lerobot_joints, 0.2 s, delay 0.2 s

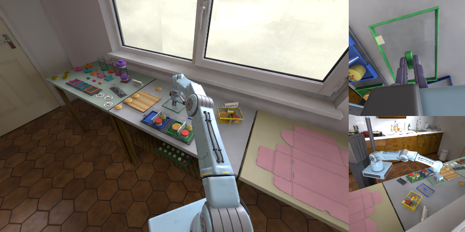R joints 16 70 22 38 -35 78 -62, 797 -89 848, 17 13 -98, 59 -81 -1, 12. Torso joints 468. Base. Head -18 42. Camera 20 159 1462, 71 -23 -67, -31 -95 0
{"j1.pos": 15.5, "j2.pos": 70.0, "j3.pos": 22.5, "j4.pos": 37.6, "j5.pos": -35.3, "j6.pos": 77.6, "j7.pos": -62.4, "grip.pos": 16, "t1.pos": 468.0, "forward.pos": 0.0, "left.pos": 0.0, "turn_left.pos": 0.0, "pan.pos": -18.0, "tilt.pos": 42.0}

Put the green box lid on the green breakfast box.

{"j1.pos": 16.7, "j2.pos": 54.7, "j3.pos": 20.1, "j4.pos": 57.7, "j5.pos": -32.9, "j6.pos": 68.3, "j7.pos": -32.0, "grip.pos": 0, "t1.pos": 466.9, "forward.pos": 0.0, "left.pos": 0.0, "turn_left.pos": 0.0, "pan.pos": -18.0, "tilt.pos": 42.0}
